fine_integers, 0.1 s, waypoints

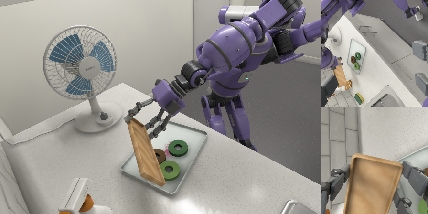R 377 -664 177, -1 -82 -57, 2 57 -82, 85. L 511 52 427, -37 -55 -75, 14 76 -63, 128. Camera 910 -714 618, -79 19 -58, 30 95 -10
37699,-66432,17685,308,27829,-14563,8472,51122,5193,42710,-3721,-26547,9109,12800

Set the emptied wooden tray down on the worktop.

38268,-65673,16937,1280,27970,-13771,7291,51188,5176,42731,-3717,-26540,9116,12800
